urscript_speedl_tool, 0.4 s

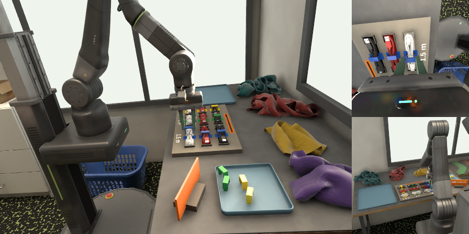R 4 369 722, 0 100 0, -100 0 5, 28. Base. Camera 433, -5 41 91, 99 11 0

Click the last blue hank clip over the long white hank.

speedl(in_tool([0.000, 0.000, 0.038, 0.00, 0.00, 0.00]), a=5)
rq_move(255)
set_base([0.000, 0.000, 0.000])
